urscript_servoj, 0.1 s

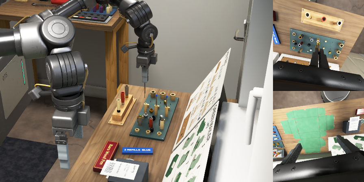R joints -20 146 30 92 -84 51 121, 458 -425 383, 0 0 -100, 0 100 0, 110. L joints 123 37 -124 98 -74 24 139, 542 328 173, 0 0 -100, 12 99 0, 5. Torso joints 672. Base. Camera 726 -1231 1022, -12 86 -50, 99 14 1
servoj([-0.3560, 2.5557, 0.5234, 1.6029, -1.4616, 0.8902, 2.1069]) # right
rq_move(0) # right
servoj([2.1522, 0.6483, -2.1595, 1.7089, -1.2898, 0.4187, 2.4344]) # left
rq_move(244) # left
set_torso([0.672])
set_base([0.000, 0.000, 0.0000])

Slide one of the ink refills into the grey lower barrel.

servoj([-0.3531, 2.5594, 0.5245, 1.6025, -1.4642, 0.8933, 2.1066]) # right
servoj([2.2909, 0.7180, -2.2310, 1.8117, -1.2995, 0.4727, 2.4310]) # left
rq_move(255) # left
set_torso([0.671])
set_base([0.000, 0.000, 0.0002])
